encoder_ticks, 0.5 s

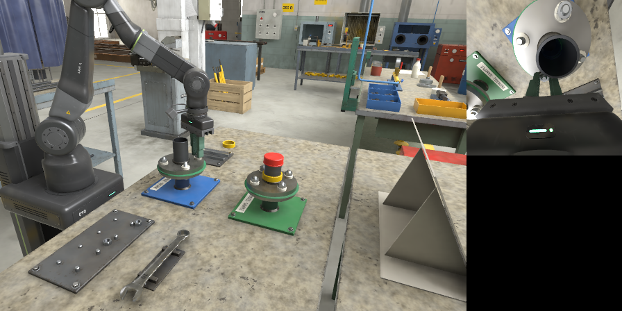R joints -32 27 97 0 57 146, 453 166 124, 0 0 -100, -91 42 0, 18. Torso joints 462. Base. Camera 910 -653 523, -35 85 -40, 92 39 3
1688,2352,3150,2047,2692,3714,18,462,0,0,2048

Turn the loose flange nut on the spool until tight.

1687,2352,3151,2048,2691,3845,33,461,0,0,2048
